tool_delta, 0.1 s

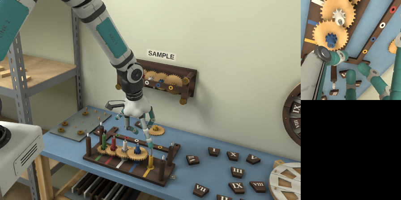R -5 535 878, 17 97 18, 77 -25 59, 25, tips 0 -21 147, 110 -35 132, 12 17 147, -12 17 147, -112 -37 130. Base. Camera 688, 3 43 90, 100 -6 0

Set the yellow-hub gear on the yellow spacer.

R526533526497504485501t500500500i503499497m500499500r500499500l499500499 B500500500
